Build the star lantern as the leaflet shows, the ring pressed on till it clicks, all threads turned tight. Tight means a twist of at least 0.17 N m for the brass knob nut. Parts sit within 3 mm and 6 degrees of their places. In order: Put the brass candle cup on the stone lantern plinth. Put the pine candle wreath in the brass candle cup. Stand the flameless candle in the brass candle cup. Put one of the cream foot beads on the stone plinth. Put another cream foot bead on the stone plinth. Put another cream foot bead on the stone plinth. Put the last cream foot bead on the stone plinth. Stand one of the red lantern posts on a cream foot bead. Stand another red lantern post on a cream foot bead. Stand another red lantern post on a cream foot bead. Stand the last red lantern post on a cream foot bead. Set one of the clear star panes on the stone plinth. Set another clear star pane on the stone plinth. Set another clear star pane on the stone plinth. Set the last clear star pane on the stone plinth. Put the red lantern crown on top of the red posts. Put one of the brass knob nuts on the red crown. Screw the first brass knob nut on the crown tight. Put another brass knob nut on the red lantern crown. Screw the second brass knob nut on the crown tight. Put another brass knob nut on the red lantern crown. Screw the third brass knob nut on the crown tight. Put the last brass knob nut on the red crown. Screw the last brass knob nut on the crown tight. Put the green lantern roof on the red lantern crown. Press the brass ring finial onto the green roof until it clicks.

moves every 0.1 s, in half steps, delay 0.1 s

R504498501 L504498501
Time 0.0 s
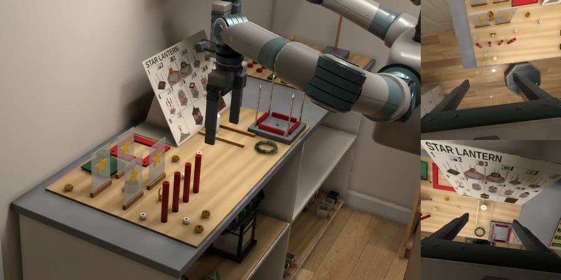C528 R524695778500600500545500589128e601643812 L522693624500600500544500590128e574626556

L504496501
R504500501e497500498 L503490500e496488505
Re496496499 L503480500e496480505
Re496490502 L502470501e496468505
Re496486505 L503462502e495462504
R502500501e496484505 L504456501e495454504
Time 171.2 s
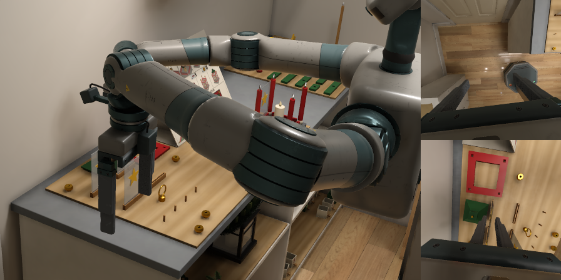C528 R455738688500600500589500454007e540663696 L477673500500600500537500593128e534605436

hold
hold
hold
R503474502
R505448504
R511426506
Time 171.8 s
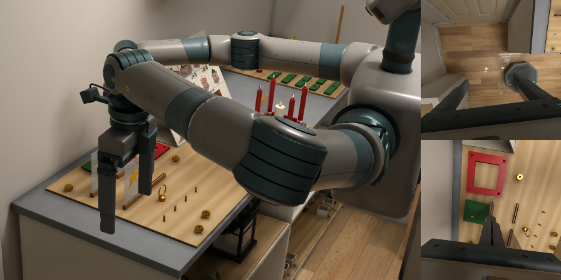C528 R455735688501600500589499454001e540661697 L477673500500600500537500593128e534605436

R521418512
R543416523
R565418538
R593426557
R617436571
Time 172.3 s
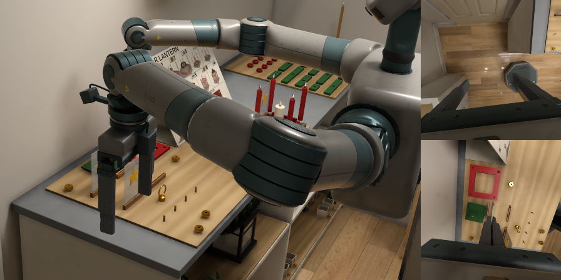C528 R464719693500600501589501454001e548653708 L477673500500600500537500593128e534605436

R634446582
R642450585
R643454586
R642454585
R642454585
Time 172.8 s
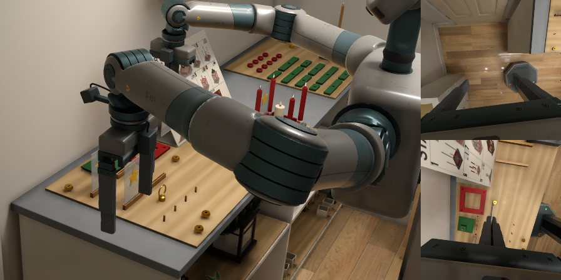C528 R491708710499600501589501454001e574650728 L477673501500600500537500593128e534605436

R642454585
R643454586
R643454586
R643454586
R642454585
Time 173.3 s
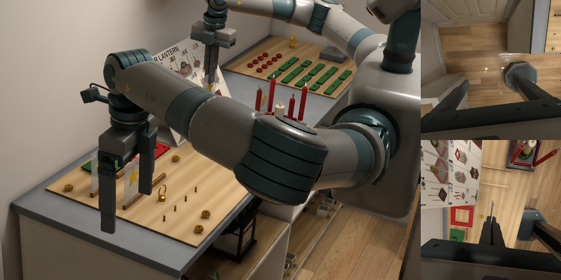C528 R520699728500600500589501454001e603647739 L477673501500600500537500593128e534605436

R641454582
R640454584
R640454584
R640452584
R640454584
